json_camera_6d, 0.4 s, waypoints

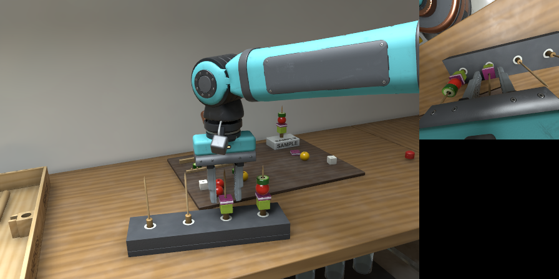R 31 107 710, 5 95 32, -99 8 -10, 37. Base. Camera 419, -5 -95 -32
{"arm": {"position": [0.031, 0.107, 0.710], "rotation": [0.120, 0.310, -0.943, -0.992, 0.082, -0.099], "gripper": 0.037}, "base": [0.000, 0.000, 0.000]}

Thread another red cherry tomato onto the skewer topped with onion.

{"arm": {"position": [0.029, 0.092, 0.719], "rotation": [0.120, 0.311, -0.943, -0.992, 0.082, -0.099], "gripper": 0.039}, "base": [0.000, 0.000, 0.000]}
